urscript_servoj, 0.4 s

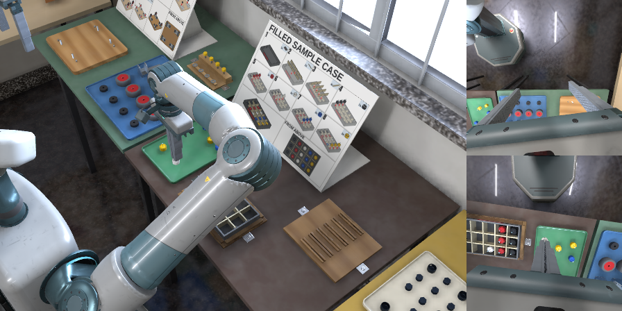R joints 125 16 -101 106 -58 81 -88, 486 3 78, 0 0 -100, 14 99 0, 2. L joints 14 136 6 98 138 -102 10, 352 504 276, 0 0 -100, 0 100 0, 128. Torso joints 378. Base. Camera -54 -776 1093, 47 49 -74, 71 -70 -1
servoj([2.1834, 0.2861, -1.7630, 1.8446, -1.0073, 1.4176, -1.5431]) # right
rq_move(252) # right
servoj([0.2447, 2.3673, 0.1017, 1.7056, 2.4146, -1.7860, 0.1712]) # left
rq_move(0) # left
set_torso([0.378])
set_base([0.000, 0.000, 0.0000])

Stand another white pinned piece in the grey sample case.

servoj([2.2020, 0.5256, -1.7905, 1.9684, -1.0322, 1.4742, -1.6459]) # right
rq_move(255) # right
servoj([0.2451, 2.3663, 0.1008, 1.7057, 2.4132, -1.7858, 0.1706]) # left
set_base([0.000, 0.000, 0.0004])
